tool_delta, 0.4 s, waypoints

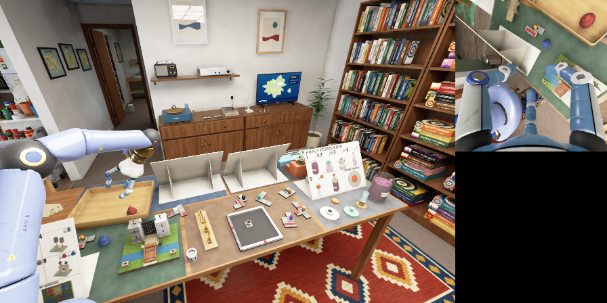R -443 478 600, -61 78 -16, 75 63 20, 57, tips 0 -37 147, 31 18 147, -32 18 147. Base. Camera 801, -1 47 88, 100 2 0

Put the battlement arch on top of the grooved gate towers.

R499499500500500500500t500499500i500500500m500500500 B501585501
